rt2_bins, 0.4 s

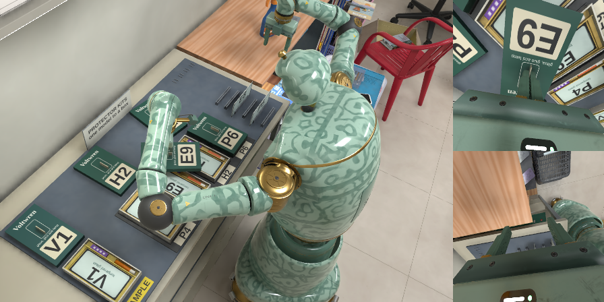R 421 -397 973, 0 0 -100, -100 -2 0, 75. L 492 240 914, 1 0 -100, -59 81 0, 1. Base. Camera 37 846 1898, 24 -58 -78, -86 -50 11

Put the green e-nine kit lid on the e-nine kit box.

0 128 128 128 128 128 128 82 117 130 121 129 129 70 254 128 128 128
